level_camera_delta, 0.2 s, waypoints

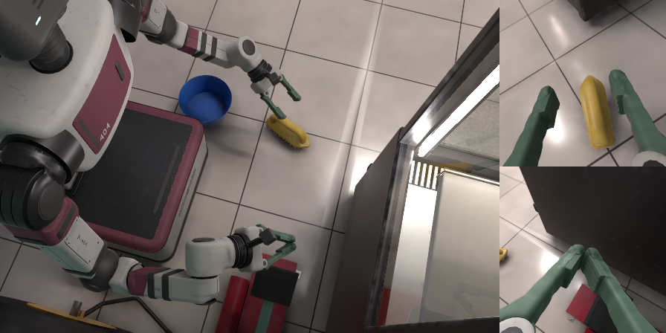R 103 979 188, 81 54 22, 12 21 -97, 0. L 137 1196 634, 64 59 -49, -60 0 -80, 60. Camera 1379, 2 94 35, 100 -2 0

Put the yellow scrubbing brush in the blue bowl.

R500519500500500500501 L500519500
